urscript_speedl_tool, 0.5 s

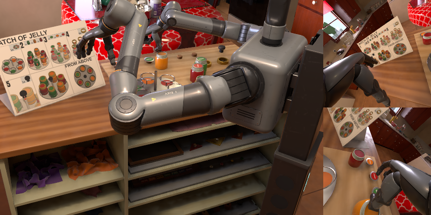R -27 760 1688, 2 100 0, -96 1 29, 37, tips 17 10 114, 27 82 116, 6 44 75, -13 40 67. L -191 583 1211, 0 100 0, 85 0 -52, 96, tips 17 13 122, 29 -106 123, 6 -107 125, -18 -107 121. Base. Camera 870, 2 54 84, 100 -4 0

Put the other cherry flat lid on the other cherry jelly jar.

speedl(in_tool([-0.016, 0.136, 0.099, 0.01, 0.01, 0.62]), a=5) # right
rq_move(158) # right
set_thumb([0.000, 0.000, 0.000]) # right
set_index([0.000, 0.000, 0.000]) # right
set_middle([0.000, 0.000, 0.000]) # right
set_ring([0.000, 0.000, 0.000]) # right
speedl(in_tool([0.000, 0.000, 0.000, 0.00, 0.00, 0.00]), a=5) # left
rq_move(0) # left
set_thumb([0.000, 0.000, 0.000]) # left
set_index([0.000, 0.000, 0.000]) # left
set_middle([0.000, 0.000, 0.000]) # left
set_ring([0.000, 0.000, 0.000]) # left
set_base([0.000, 0.000, 0.000])
